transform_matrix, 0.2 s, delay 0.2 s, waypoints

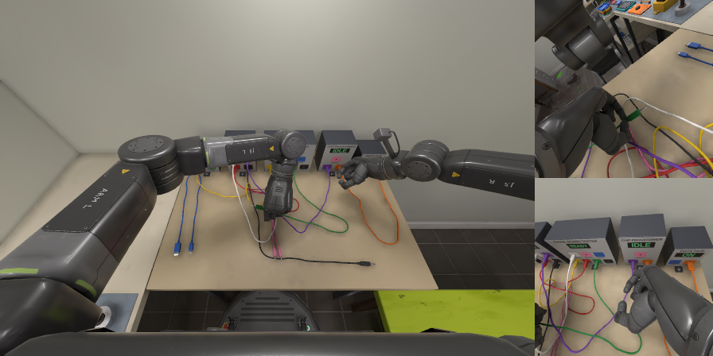R 438 -219 911, -16 65 -74, 92 -16 -34, 8, tips 17 31 106, 18 64 108, 7 44 74, -10 40 66, -22 39 60. L 363 -3 860, 7 13 -99, 99 -11 5, 0, tips 17 -36 107, 19 -50 108, 7 -45 65, -10 -42 58, -22 -41 53. Base. Head 0 50. Camera 86 -3 1384, 61 0 -79, 0 -100 0
right matrix: 0.347 0.924 -0.160 0.438 0.740 -0.165 0.652 -0.219 0.576 -0.344 -0.741 0.911; gripper: 0.008; thumb: 0.017 0.031 0.106; index: 0.018 0.064 0.108; middle: 0.007 0.044 0.074; ring: -0.010 0.040 0.066; little: -0.022 0.039 0.060
left matrix: 0.104 0.992 0.069 0.363 0.986 -0.113 0.127 -0.003 0.133 0.055 -0.990 0.860; gripper: 0.000; thumb: 0.017 -0.036 0.107; index: 0.019 -0.050 0.108; middle: 0.007 -0.045 0.065; ring: -0.010 -0.042 0.058; little: -0.022 -0.041 0.053
base: 0.000 0.000 0.000
head: 0.001 0.873

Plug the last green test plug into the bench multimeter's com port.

right matrix: 0.347 0.924 -0.160 0.438 0.740 -0.165 0.652 -0.220 0.576 -0.344 -0.741 0.910; index: 0.018 0.063 0.107; little: -0.021 0.039 0.060
left matrix: 0.173 0.982 0.075 0.373 0.975 -0.182 0.127 0.056 0.139 0.051 -0.989 0.878; thumb: 0.018 -0.046 0.102; index: 0.021 -0.042 0.102; middle: 0.007 -0.045 0.063; ring: -0.010 -0.043 0.056; little: -0.021 -0.042 0.052
